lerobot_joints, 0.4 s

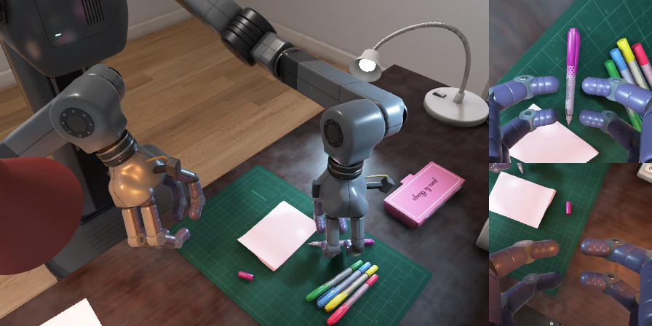R joints 26 28 -28 122 38 -99 109, 645 -123 109, 40 25 -88, 45 -89 -5, 24, tips 22 -22 156, 22 21 156, -22 21 156, -22 -21 156. L joints 62 12 -36 44 -141 91 -26, 811 113 14, 9 -7 -99, 75 -65 12, 25, tips 22 22 155, 22 -22 156, -22 -24 156, -22 21 156. Torso joints 523. Camera 1060 -365 693, -54 51 -67, 69 72 -1
{"right_j1.pos": 25.7, "right_j2.pos": 27.8, "right_j3.pos": -27.6, "right_j4.pos": 122.1, "right_j5.pos": 37.8, "right_j6.pos": -98.7, "right_j7.pos": 108.5, "right_grip.pos": 16, "right_thumb_x.pos": 22.1, "right_thumb_y.pos": -21.6, "right_thumb_z.pos": 156.2, "right_index_x.pos": 22.1, "right_index_y.pos": 21.3, "right_index_z.pos": 156.2, "right_middle_x.pos": -22.1, "right_middle_y.pos": 21.4, "right_middle_z.pos": 155.5, "right_ring_x.pos": -22.1, "right_ring_y.pos": -21.4, "right_ring_z.pos": 155.9, "left_j1.pos": 62.2, "left_j2.pos": 11.7, "left_j3.pos": -35.9, "left_j4.pos": 44.1, "left_j5.pos": -140.6, "left_j6.pos": 91.4, "left_j7.pos": -26.0, "left_grip.pos": 16, "left_thumb_x.pos": 22.1, "left_thumb_y.pos": 21.7, "left_thumb_z.pos": 155.2, "left_index_x.pos": 22.1, "left_index_y.pos": -22.4, "left_index_z.pos": 155.9, "left_middle_x.pos": -22.1, "left_middle_y.pos": -24.2, "left_middle_z.pos": 155.9, "left_ring_x.pos": -22.1, "left_ring_y.pos": 21.1, "left_ring_z.pos": 155.5, "t1.pos": 523.3}

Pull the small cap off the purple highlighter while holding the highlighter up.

{"right_j1.pos": 25.8, "right_j2.pos": 27.8, "right_j3.pos": -27.5, "right_j4.pos": 122.1, "right_j5.pos": 37.9, "right_j6.pos": -98.8, "right_j7.pos": 108.5, "right_grip.pos": 16, "right_thumb_x.pos": 22.1, "right_thumb_y.pos": -22.3, "right_thumb_z.pos": 156.2, "right_index_x.pos": 22.1, "right_index_y.pos": 21.9, "right_index_z.pos": 156.2, "right_middle_x.pos": -22.1, "right_middle_y.pos": 21.5, "right_middle_z.pos": 155.4, "right_ring_x.pos": -22.1, "right_ring_y.pos": -20.9, "right_ring_z.pos": 155.6, "left_j1.pos": 55.7, "left_j2.pos": 22.9, "left_j3.pos": -37.4, "left_j4.pos": 69.9, "left_j5.pos": -136.2, "left_j6.pos": 90.4, "left_j7.pos": -17.1, "left_grip.pos": 16, "left_thumb_x.pos": 22.1, "left_thumb_y.pos": 21.7, "left_thumb_z.pos": 156.2, "left_index_x.pos": 22.1, "left_index_y.pos": -21.9, "left_index_z.pos": 156.7, "left_middle_x.pos": -22.1, "left_middle_y.pos": -21.4, "left_middle_z.pos": 156.3, "left_ring_x.pos": -22.1, "left_ring_y.pos": 21.3, "left_ring_z.pos": 155.5, "t1.pos": 522.7}
